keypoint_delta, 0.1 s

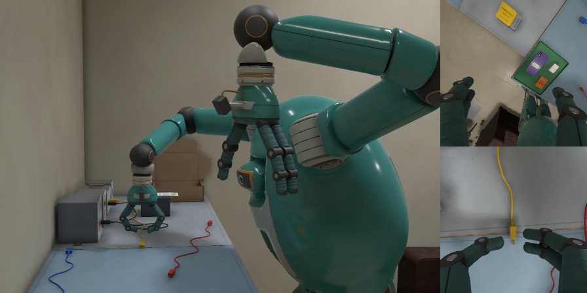R -229 418 1488, 0 100 0, 99 0 12, 27, tips 0 -23 129, 12 22 131, -12 22 131. L 55 132 796, 0 100 0, -63 0 77, 126, tips 0 75 145, 12 -74 147, -12 -74 147. Base. Camera 1224, 0 10 99, 100 -1 0

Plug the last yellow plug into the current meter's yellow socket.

R499504501t500500500i500500500m500500500 L500500500
